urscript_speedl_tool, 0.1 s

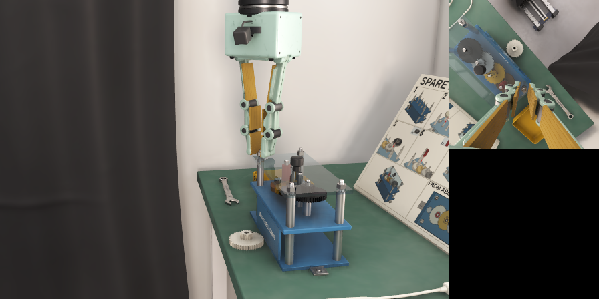R 69 215 876, 0 100 0, -76 0 65, 20. Base. Camera 370, 0 25 97, 100 0 0

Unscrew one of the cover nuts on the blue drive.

speedl(in_tool([-0.004, -0.004, 0.003, -0.01, 0.02, 0.65]), a=5)
rq_move(216)
set_base([0.000, 0.000, 0.00])
